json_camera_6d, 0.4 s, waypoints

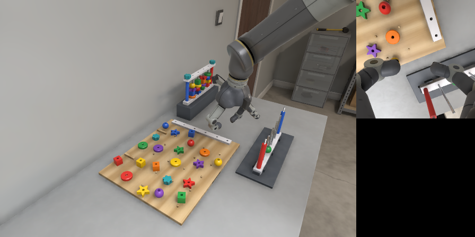R 169 19 825, -6 73 68, 85 -32 41, 46, tips 0 -36 158, 30 124 157, 0 33 160, -30 123 159. Base. Camera 595, 1 -85 -52
{"arm": {"position": [0.169, 0.019, 0.825], "rotation": [-0.520, -0.605, 0.603, 0.852, -0.321, 0.413], "gripper": 0.046, "thumb": [0.000, -0.036, 0.158], "index": [0.030, 0.124, 0.157], "middle": [0.000, 0.033, 0.160], "ring": [-0.030, 0.123, 0.159]}, "base": [0.000, 0.000, 0.000]}

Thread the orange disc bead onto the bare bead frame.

{"arm": {"position": [0.128, 0.044, 0.840], "rotation": [-0.112, -0.678, 0.726, 0.993, -0.101, 0.059], "gripper": 0.047, "thumb": [0.000, -0.036, 0.159], "index": [0.030, 0.125, 0.157], "middle": [0.000, 0.033, 0.160], "ring": [-0.030, 0.125, 0.157]}, "base": [0.000, 0.000, 0.000]}
